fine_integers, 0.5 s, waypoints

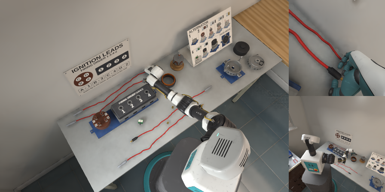R 541 -529 -2, -11 -13 -99, 90 -44 -5, 18, tips 17 24 106, 17 71 108, 6 43 74, -10 40 66, -22 39 60. Base. Camera 181 207 1374, 21 -37 -90, -88 -48 -1
54091,-52879,-159,26131,16382,-2519,1839,1713,2373,10606,1668,7101,10800,642,4324,7377,-965,4026,6618,-2159,3892,5959,0,0,0

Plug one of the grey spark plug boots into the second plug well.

53865,-52840,609,26186,16422,-2612,1780,1698,2318,10625,1649,6944,10908,644,4343,7354,-969,4029,6633,-2144,3944,5940,-11,-3,1
